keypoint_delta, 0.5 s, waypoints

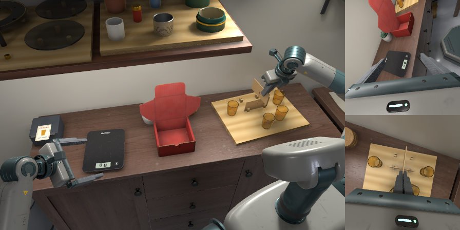R 415 817 931, -11 94 32, 94 0 34, 2. L -293 781 548, 45 66 60, 49 38 -78, 128. Base. Camera 961, -1 72 70, 100 1 0

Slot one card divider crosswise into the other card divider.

R496524493508501503499501499 L500500500
